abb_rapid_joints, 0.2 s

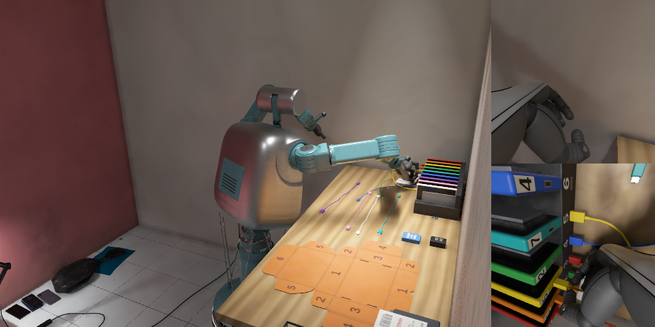R joints 118 37 -124 88 -141 47 92, 760 -288 85, 99 -15 0, 0 0 -100, 2, tips 17 34 106, 18 60 108, 6 43 73. L joints 141 31 -112 129 -113 96 -7, 549 153 189, 57 -25 -79, -40 -92 0, 10, tips 17 -29 106, 17 -65 108, 6 -43 74. Torso joints 154. Base. Camera -854 -1411 804, 47 81 -34, 85 -52 -5
T_ROB_R: MoveAbsJ [117.9,37.4,-123.5,88.1,-141.2,46.7,92.0], vmax, fine, tool0;
T_ROB_R: g_MoveTo 2.4;
T_ROB_R: Set_thumb [17.5,34.3,106.5];
T_ROB_R: Set_index [18.0,60.5,107.9];
T_ROB_R: Set_middle [6.3,43.1,73.2];
T_ROB_L: MoveAbsJ [141.0,31.3,-112.1,128.8,-113.1,95.9,-7.0], vmax, fine, tool0;
T_ROB_L: g_MoveTo 10.3;
T_ROB_L: Set_thumb [17.4,-28.9,106.5];
T_ROB_L: Set_index [17.4,-65.1,107.8];
T_ROB_L: Set_middle [6.4,-43.2,74.3];
Set_torso [153.5];
Set_base [0.0,0.0,0.0];

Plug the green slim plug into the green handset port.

T_ROB_R: MoveAbsJ [118.0,37.4,-123.5,88.2,-141.1,46.8,92.0], vmax, fine, tool0;
T_ROB_R: g_MoveTo 3.3;
T_ROB_R: Set_thumb [17.4,33.2,106.7];
T_ROB_R: Set_index [17.7,61.3,108.0];
T_ROB_R: Set_middle [6.2,43.3,73.8];
T_ROB_L: g_MoveTo 10.6;
T_ROB_L: Set_thumb [17.4,-28.8,106.5];
T_ROB_L: Set_index [17.2,-65.4,108.3];
T_ROB_L: Set_middle [6.4,-43.3,74.5];
Set_base [0.1,0.0,0.0];
